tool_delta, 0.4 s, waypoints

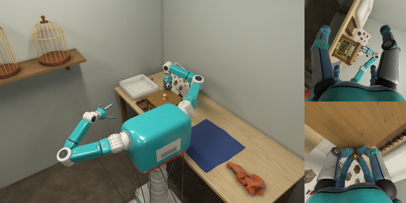R 110 1129 1755, 0 100 1, -54 -1 84, 11, tips 0 -13 122, 12 0 123, 0 12 122, -12 0 123. L -362 1087 1373, 40 41 82, -73 -40 55, 126, tips 0 73 123, 73 0 123, 0 -73 123, -73 0 123. Base. Camera 1353, -1 59 81, 100 2 0

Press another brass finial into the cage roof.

R500500506500500500489t500520486i471498480m500472479r529498479 L500500500t500500500i500500500m500500500r500500500 B500500500
